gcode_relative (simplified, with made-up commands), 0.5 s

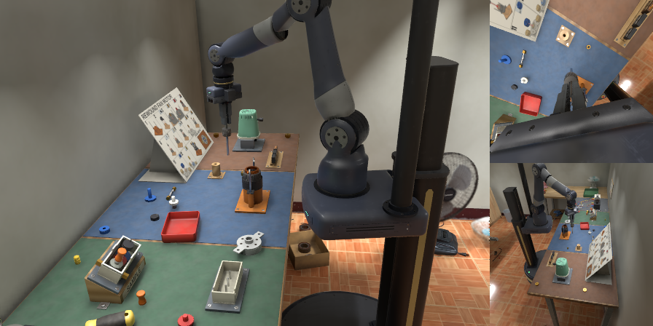R 404 -242 249, 0 -1 -100, -82 -57 0, 7. Base. Camera 344 1082 668, 0 -92 -40, -100 2 -5

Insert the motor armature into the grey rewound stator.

G91 G1 X-56.6 Y93.4 Z18.1 A-0.2 B-0.1 C0.0 S0.0
